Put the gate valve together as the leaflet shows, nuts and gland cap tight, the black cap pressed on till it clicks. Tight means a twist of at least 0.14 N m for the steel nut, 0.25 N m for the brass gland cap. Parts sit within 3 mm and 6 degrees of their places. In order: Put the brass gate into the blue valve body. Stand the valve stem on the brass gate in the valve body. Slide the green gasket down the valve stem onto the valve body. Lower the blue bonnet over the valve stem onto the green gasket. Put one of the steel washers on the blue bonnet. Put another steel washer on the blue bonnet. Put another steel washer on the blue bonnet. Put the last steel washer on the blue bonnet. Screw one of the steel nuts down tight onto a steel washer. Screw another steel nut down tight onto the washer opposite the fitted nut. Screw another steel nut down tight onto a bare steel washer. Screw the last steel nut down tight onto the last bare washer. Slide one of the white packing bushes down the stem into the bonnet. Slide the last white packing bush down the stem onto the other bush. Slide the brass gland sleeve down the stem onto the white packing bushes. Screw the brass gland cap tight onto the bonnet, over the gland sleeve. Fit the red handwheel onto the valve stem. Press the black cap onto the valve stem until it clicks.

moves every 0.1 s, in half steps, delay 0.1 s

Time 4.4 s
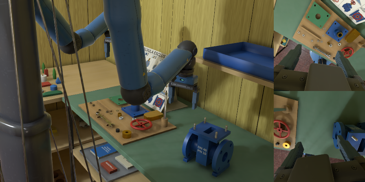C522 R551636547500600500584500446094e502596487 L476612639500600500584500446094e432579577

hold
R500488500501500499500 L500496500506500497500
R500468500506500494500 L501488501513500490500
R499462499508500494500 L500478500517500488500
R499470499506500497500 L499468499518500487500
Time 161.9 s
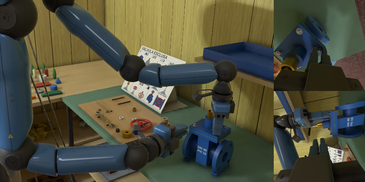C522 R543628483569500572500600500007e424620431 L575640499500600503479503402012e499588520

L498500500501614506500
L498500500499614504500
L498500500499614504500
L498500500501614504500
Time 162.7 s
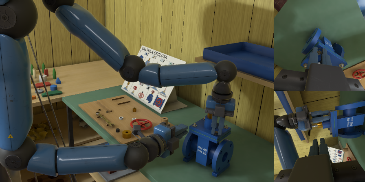C522 R543628483569500572500600500007e424620431 L575640499500600504408498539012e499588520

L498500500499614504500
L498500500499614504500
L498500500501606504507
L498500500501566504500
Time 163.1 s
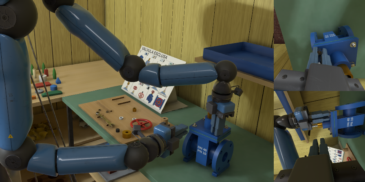C522 R543628483569500572500600500007e424620431 L575641499500600503470497595012e499588520

L498500500500524502500
hold
L502498500500492500500
L502498500500450498500
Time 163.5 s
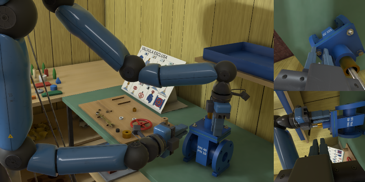C522 R543628483569500572500600500007e424620431 L575641499499600504500496600019e499588520

L500498500501406496500
L498500500501386496500
L500500500501382496500
L500500500499382496500
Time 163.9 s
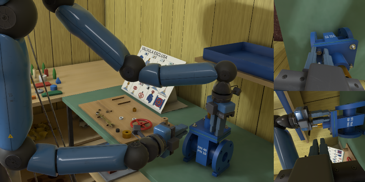C522 R543628483569500572500600500007e424620431 L575641499499600504444496583019e499588520

L500498500499384496500
L500498500501384496500
L500498500501384496500
L500500498501382496500
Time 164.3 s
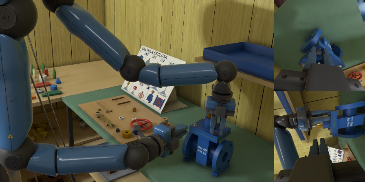C522 R543628483569500572500600500007e424620431 L575641499499600504400499508019e499588520

L498500500501382496500
L500500500501384496500
L500500500499384496500
L500498500499382496500
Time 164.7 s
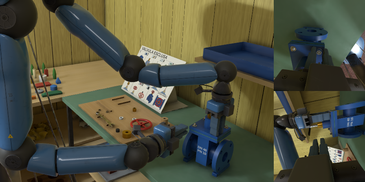C522 R543628483569500572500600500007e424620431 L575641499500600504431503428019e499588520

L498498500501382496500
L500500500501384496500
L500500500499384496500
L500498500499384496500
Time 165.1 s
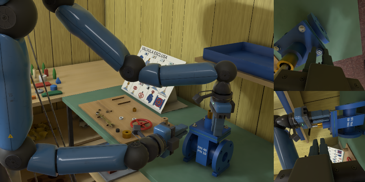C522 R543628483569500572500600500007e424620431 L575641499499600504524504403019e499588520

L500500500501384496500
L500500500501382496500
L500498500501382496500
L498498500501382496500
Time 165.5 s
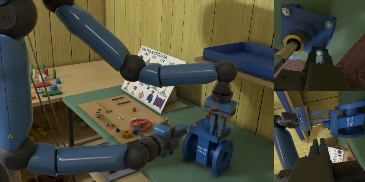C522 R543628483569500572500600500007e424620431 L575641499499600504585503448019e499588520

L498500500501386496491
L500500500499396496500
L500500500499414496500
L500500500501450498500
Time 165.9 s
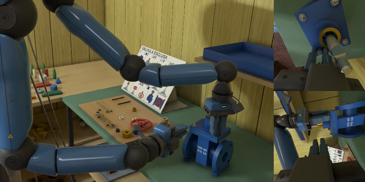C522 R543628483569500572500600500007e424620431 L575641499499600504595500530019e499588520

L500500500500482500500
L500500500500498500497
hold
L500500500500500500497
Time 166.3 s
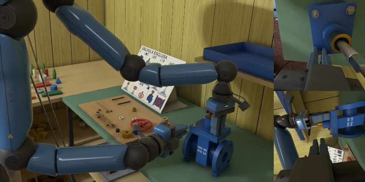C522 R543628483569500572500600500007e424620431 L575641499499600504586499551012e499588520

hold
hold
L500498500500550500500
L500498500499598502500
L500498498499612504500
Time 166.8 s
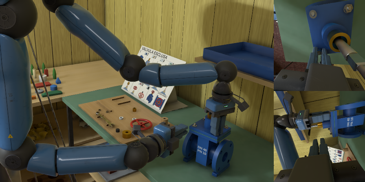C522 R543628483569500572500600500007e424620431 L575641499500600504593499537012e499588520

L500498498501614504500
L500498498499614504500
L498498500499614504500
L498500500499614504500
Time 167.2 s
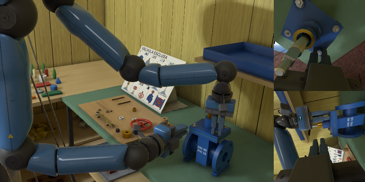C522 R543628483569500572500600500007e424620431 L575641499500600504589502454012e499588520

L498500500501614506500
L498500499501614506500
L498500499499614504500
L498500500499614504500
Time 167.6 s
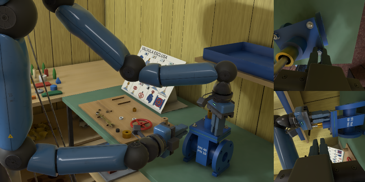C522 R543628483569500572500600500007e424620431 L575641499500600504522504402012e499588520

L498500500499614504500
L498500500501614506500
L498500500501614506500
L498500500499616504500
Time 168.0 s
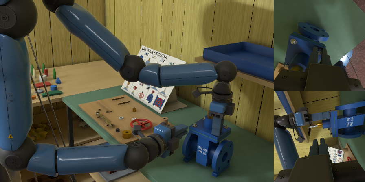C522 R543628483569500572500600500007e424620431 L575641499499600504431502428012e499588520

L498500500499614504500
L498500500501614504500
L498500500501614504500
L498498500499614504500
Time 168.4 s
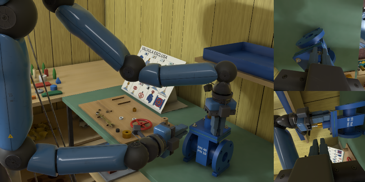C522 R543628483569500572500600500007e424620431 L575641499500600504400500496012e499588520

L498498500499614504500
L498500500499614504500
L500500500501614504500
L500500500501614504500
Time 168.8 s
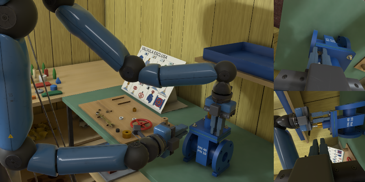C522 R543628483569500572500600500007e424620431 L575641499500600503432497574012e499588520

L500500500501606504507
L500498500501566504500
L500498500500524502500
hold
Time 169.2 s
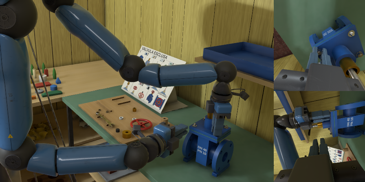C522 R543628483569500572500600500007e424620431 L575641499499600504499496600012e499588520

hold
hold
L500500500500490500500
L500500500500450498500
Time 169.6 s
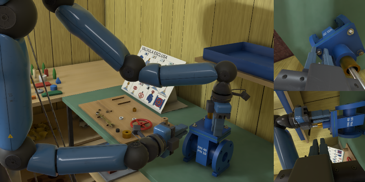C522 R543628483569500572500600500007e424620431 L575641499499600504498496600019e499588520

L500500500499406496500
L498500500501388496500
L498498500501384496500
L500498500501382496500
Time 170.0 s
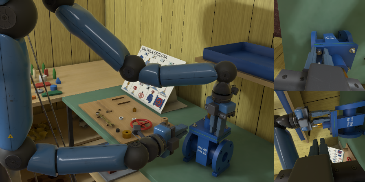C522 R543628483569500572500600500007e424620431 L575641499499600504435497576019e499588520

L500500500499382496500
L500500500499384496500
L500500500501384496500
L500498500501382496500
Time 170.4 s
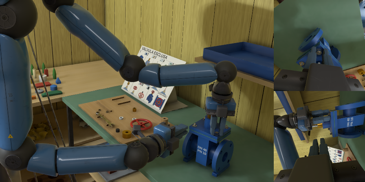C522 R543628483569500572500600500007e424620431 L575641499500600504401500486019e499588520

L500498500501382496500
L498500500501384496500
L498500500499384496500
L500500500499382496500
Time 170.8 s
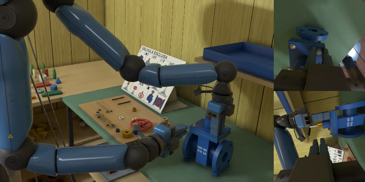C522 R543628483569500572500600500007e424620431 L575641499500600504440503420019e499588520

L500500500501384496500
L500498500501384496500
L500498500499384496500
L500498500499384496500
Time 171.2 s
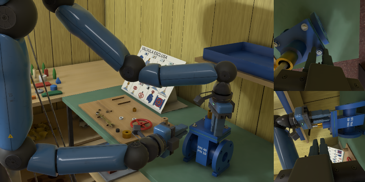C522 R543628483569500572500600500007e424620431 L575641499499600504524504403019e499588520

L500500500501382496500
L500500500501382496500
L498500500501382496500
L498500500501384496500
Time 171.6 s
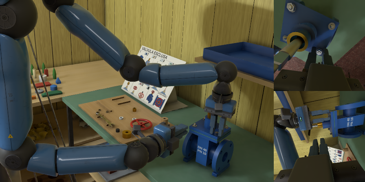C522 R543628483569500572500600500007e424620431 L575641499499600504595502469019e499588520

L500500500501386496481
L500498500499396496500
L500498500499414496500
L500500500500450498500
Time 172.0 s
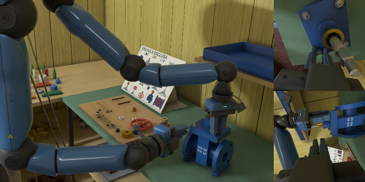C522 R543628483569500572500600500007e424620431 L575641499499600503590499544016e499588520

L500500500500482500500
hold
hold
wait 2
L500500500500550500500
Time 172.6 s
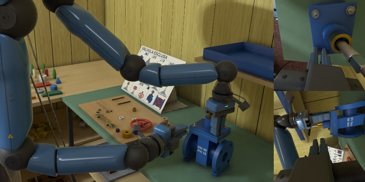C522 R543628483569500572500600500007e424620431 L575641499499600503586499551012e499587520

L500500500500598502500
L500500500501614504500
L500500500499616504500
L498500500500616506500
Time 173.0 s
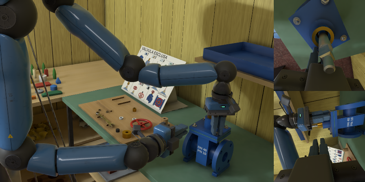C522 R543628483569500572500600500007e424620431 L575641499500600504599501484012e499588520

L498500500500616506500
L498500500501616506500
L498500500501616506500
L498500500501614506500
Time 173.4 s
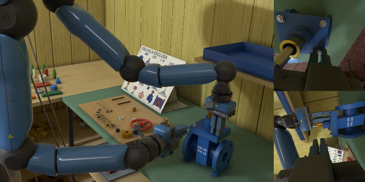C522 R543628483569500572500600500007e424620431 L575641499500600503559503419012e499588520

L498500500501616506500
L498500500501616506500
L498500500501616506500
L498500500501616506500
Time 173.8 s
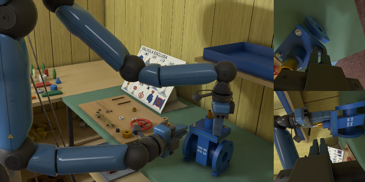C522 R543628483569500572500600500007e424620431 L575641499500600503476503403012e499588520

L498500500501616504500
L498500500499616504500
L498500500500616506500
L498500500501616506500
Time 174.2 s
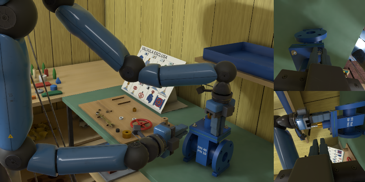C522 R543628483569500572500600500007e424620431 L575641499500600503409501458012e499588520

L498500500501614504500
L498500500499606504500
L498500500499594504500
L498500500501582504500
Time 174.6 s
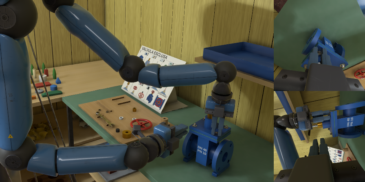C522 R543628483569500572500600500007e424620431 L575641499500600504408499540012e499588520

L498500500501570504500
L500500500501556504500
L500500500501542504500
L500500500500524502500
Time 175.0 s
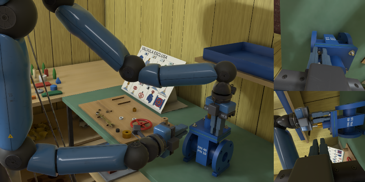C522 R543628483569500572500600500007e424620431 L575641499500600504440497580012e499588520

L500500500500510500500
hold
hold
L500500500500504500510
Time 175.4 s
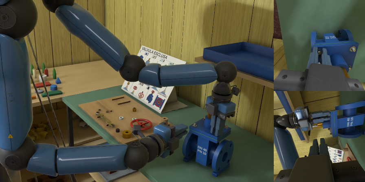C522 R543628483569500572500600500007e424620431 L575641499500600503448497585012e499588520

L500500500500504500509
hold
hold
hold
hold
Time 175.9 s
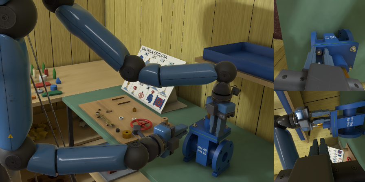C522 R543628483569500572500600500007e424620431 L575641499500600503449497586021e499588520

L493486498500498500500
L480466493500494500500
L460462487499486496500
L433474486495476489500
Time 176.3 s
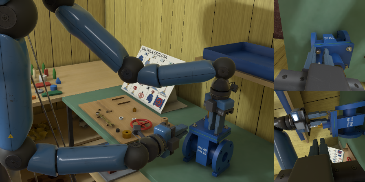C522 R543628483569500572500600500007e424620431 L572636498500600503446497584021e498589520

L413488489492468485500
L404504522492460483500
L404516561489454482500
L410524586490450486500
